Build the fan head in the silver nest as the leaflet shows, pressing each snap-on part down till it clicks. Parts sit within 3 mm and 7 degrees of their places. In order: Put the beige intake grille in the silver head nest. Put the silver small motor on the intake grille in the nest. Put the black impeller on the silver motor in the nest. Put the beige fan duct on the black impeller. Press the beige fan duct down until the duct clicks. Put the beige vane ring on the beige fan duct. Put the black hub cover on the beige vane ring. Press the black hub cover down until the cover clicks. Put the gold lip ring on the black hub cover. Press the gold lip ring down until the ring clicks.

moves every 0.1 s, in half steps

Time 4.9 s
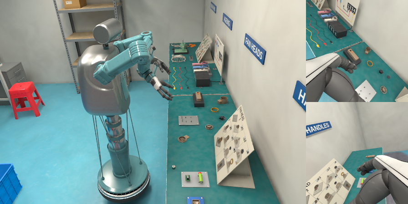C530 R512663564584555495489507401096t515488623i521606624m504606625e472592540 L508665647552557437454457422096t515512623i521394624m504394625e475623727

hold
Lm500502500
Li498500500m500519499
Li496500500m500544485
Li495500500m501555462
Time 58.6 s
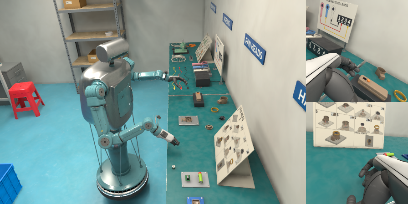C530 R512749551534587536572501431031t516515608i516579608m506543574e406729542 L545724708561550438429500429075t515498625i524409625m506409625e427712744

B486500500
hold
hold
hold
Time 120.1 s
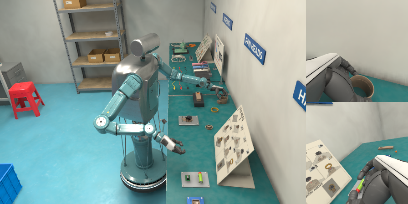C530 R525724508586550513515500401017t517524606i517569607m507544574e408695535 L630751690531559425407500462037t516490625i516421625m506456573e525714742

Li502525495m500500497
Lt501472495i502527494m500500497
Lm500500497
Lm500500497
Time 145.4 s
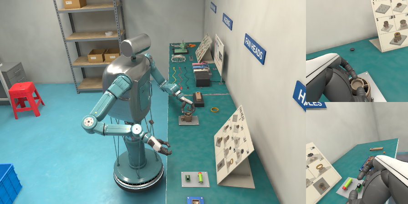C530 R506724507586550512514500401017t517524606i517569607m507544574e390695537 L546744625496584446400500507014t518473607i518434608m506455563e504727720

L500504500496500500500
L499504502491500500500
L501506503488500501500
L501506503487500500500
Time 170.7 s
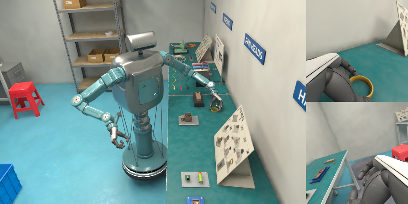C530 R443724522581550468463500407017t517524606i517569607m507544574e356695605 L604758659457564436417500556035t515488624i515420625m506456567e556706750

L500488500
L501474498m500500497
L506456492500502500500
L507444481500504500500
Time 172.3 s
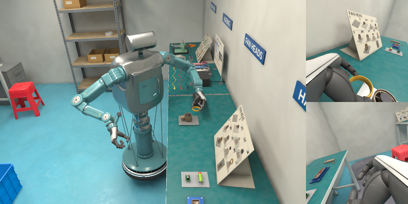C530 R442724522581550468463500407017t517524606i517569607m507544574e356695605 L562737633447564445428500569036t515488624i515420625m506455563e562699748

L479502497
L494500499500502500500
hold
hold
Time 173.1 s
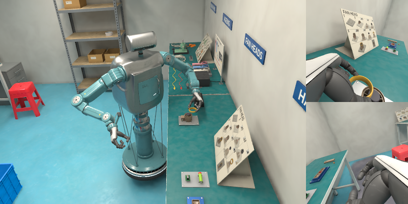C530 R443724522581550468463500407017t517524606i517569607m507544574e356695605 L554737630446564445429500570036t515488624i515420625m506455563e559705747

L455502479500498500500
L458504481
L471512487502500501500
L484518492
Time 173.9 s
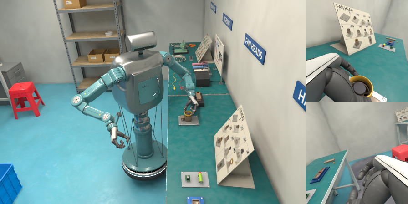C530 R443724522581550468463500407017t517524606i517569607m507544574e356695605 L547743626446564446428499570036t515488624i515420625m506455563e553714743

L500512500
L500512500
hold
hold
L500500500500500500500
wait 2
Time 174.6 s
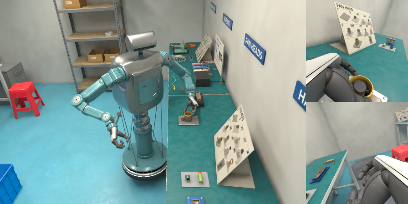C530 R443724522581550468463500407017t517524606i517569607m507544574e356695605 L547744626446564445428499570036t515488624i516420625m506455563e552714743

hold
Lt501482498i501518497
L500502500t500493499i500508499
L500504500t500501500i500499500
Lt500501500
Lt500501500i500498500
Lt500502500i500498500
Lt500503500i500497500
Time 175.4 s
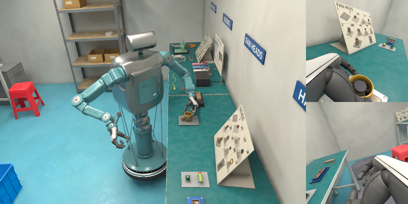C530 R443724522581550468463500407017t517524606i517569607m507544574e356695605 L547744626446564445428499570040t516491624i516417625m506455563e552714743

L500500500501500498500
Lt500501500m500501504
Lt500499500m500502507
L500498500m500502508
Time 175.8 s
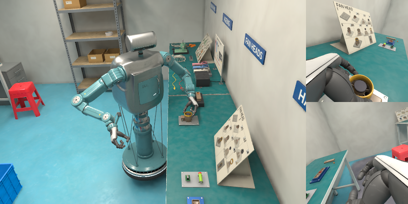C530 R443724522581550468463500407017t517524606i517569607m507544574e356695605 L547744626447565446428500570041t516492624i516415625m506457568e552715743

L500492500m500500506
L501486503t499498500i499502500m500499505
L501482503t499495500i499505500
L501478503i500505500
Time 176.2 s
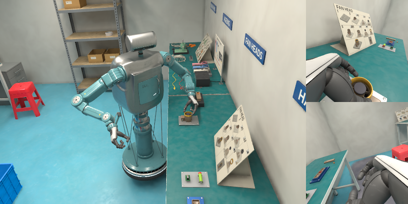C530 R443724522581550468463500407017t517524606i517569607m507544574e356695605 L547742627447565446428500570039t515490624i515417625m506457574e553714743

L502484501t500496500i500505500
Lt500496500i500505500
L500502500
L500504500t500496500
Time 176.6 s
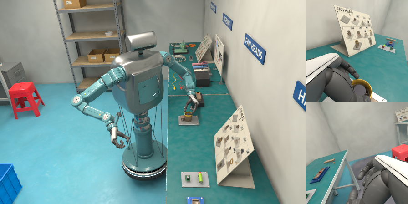C530 R443724522581550468463500407017t517524606i517569607m507544574e356695605 L547740627447565446428500570030t515485624i515424625m506456574e553713743

L500510500t500499500i500503500
L500516500t501493499i501508499m500500498
L502520501t501500500i500501500m500500501
L501524503t500499500i500499500m500500501
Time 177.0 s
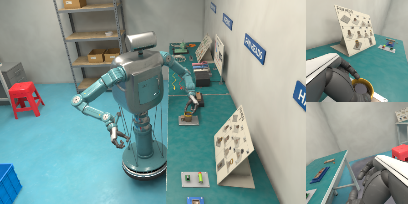C530 R442724522581550468463500407017t517524606i517569607m507544574e356695605 L547742627447564445428501570026t517483624i516426625m506456574e553713743

L498530504i499498500m500500501
L498536504t496499500i498497500
hold
Lt494502500i497494500
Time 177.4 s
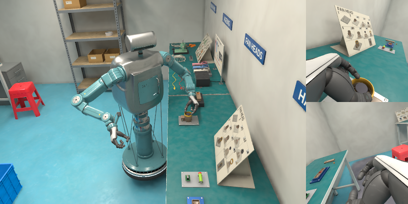C530 R442724522581550468463500407017t517524606i517569607m507544574e356695605 L547742627447563444428502570026t519482624i517426625m506456574e553713744

L497520501t492504500i496491500
L496506500t492505501i496490501
L496496498t491506501i496490501
L496488498t491506500
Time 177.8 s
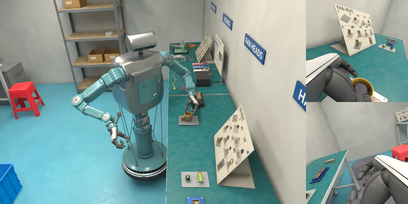C530 R443725522581550468463500407017t517524606i517569607m507544574e356695605 L547741627447565446428500570034t515485625i513416626m506456574e553713743

L497490501t493506500i501502500
Li502504500
Lt503499500i502504500
Lt505497500
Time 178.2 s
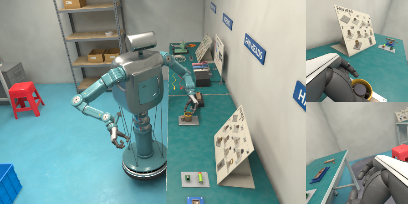C530 R443724522581550468463500407017t517524606i517569607m507544574e356695605 L547740627447565446428500570037t510489625i515419626m506456574e553713743

hold
L500498500t503504500i500495500
L500488500t501509500i500491500
L502474501t501504500i500497500
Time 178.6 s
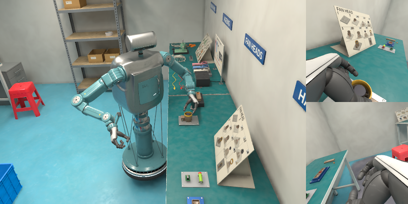C530 R443724522581550468463500407017t517524606i517569607m507544574e356695605 L547739627447565446428499570043t515492625i515413626m506456574e553713743

L509460504t500506500i500495500
L522452515t500509500i500491500
L543462535t500513500i500487500
L562474553
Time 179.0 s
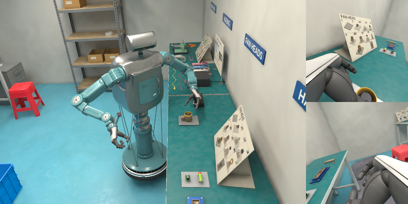C530 R443724522581550468464500407017t517524606i517569607m507544574e356695605 L553730632447565446428500570060t515504625i515402626m506456574e558706747

L567484560
L562486553
L549490538
L533494524
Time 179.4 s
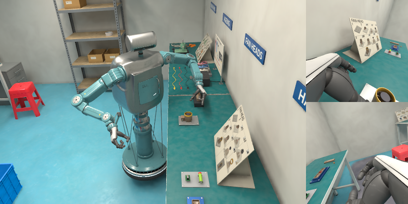C530 R443724522581550468464500407017t517524606i517569607m507544574e356695605 L564728641447565445428500570063t515506625i515400626m506456574e564686756

L516498512
hold
hold
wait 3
L497502501
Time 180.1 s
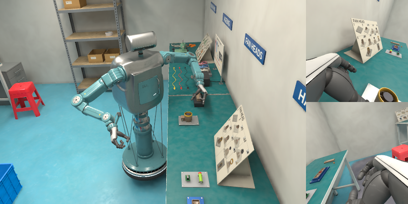C530 R443724522581550468463500407017t517524606i517569607m507544574e356695605 L566727643447565445428500570063t515506625i515400626m506456574e565683757

hold
hold
hold
hold
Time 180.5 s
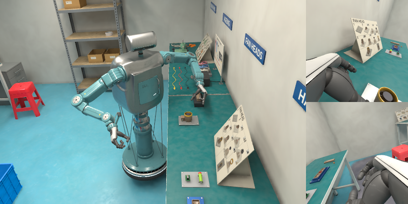C530 R443724522581550468463500407017t517524606i517569607m507544574e356695605 L566728643447565445428500570063t515506625i515400626m506456574e565683757

hold
hold
hold
hold
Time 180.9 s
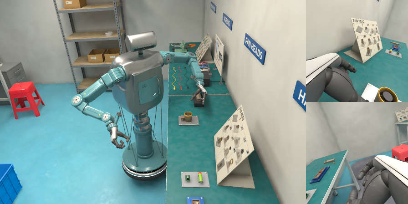C530 R443724522581550468463500407017t517524606i517569607m507544574e356695605 L566728643447565446428500570063t515506625i515400626m506456574e565683757

done
